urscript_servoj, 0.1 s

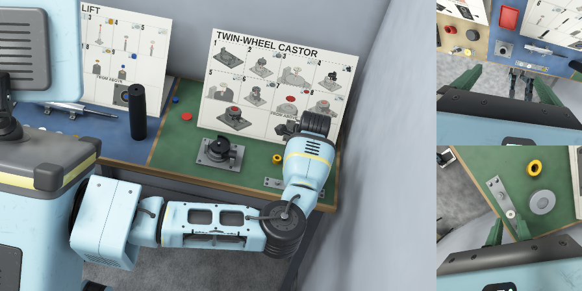R joints 141 87 -106 84 -89 91 102, 435 -630 58, 0 0 -100, 97 -26 0, 28. L joints 161 43 -96 87 -64 109 -132, 512 261 317, 0 0 -100, 0 -100 0, 110. Torso joints 283. Base. Camera -435 -490 1175, 64 6 -77, 19 -98 8
servoj([2.4561, 1.5188, -1.8424, 1.4653, -1.5607, 1.5801, 1.7788]) # right
rq_move(190) # right
servoj([2.8042, 0.7435, -1.6741, 1.5245, -1.1127, 1.9071, -2.3044]) # left
rq_move(0) # left
set_torso([0.283])
set_base([0.000, 0.000, 0.0000])

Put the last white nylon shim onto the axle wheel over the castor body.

servoj([2.4228, 1.5091, -1.8548, 1.4517, -1.5547, 1.5350, 1.7743]) # right
set_base([0.000, 0.000, 0.0001])
